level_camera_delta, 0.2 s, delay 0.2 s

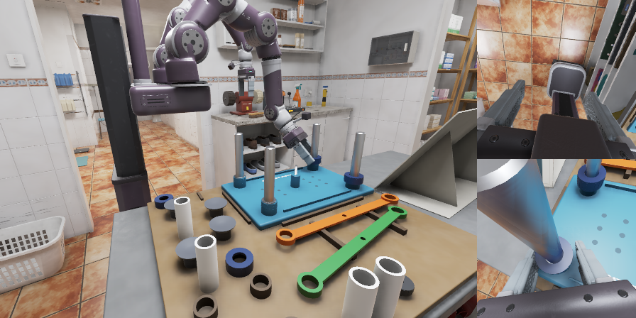R 263 266 771, 58 72 -38, -54 0 -84, 56. L 37 55 1196, 0 100 0, 43 0 -90, 94. Base. Camera 1192, -1 32 95, 100 2 0

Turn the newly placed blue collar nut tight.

R514502489500492500499 L500500500500500500500 B500500500
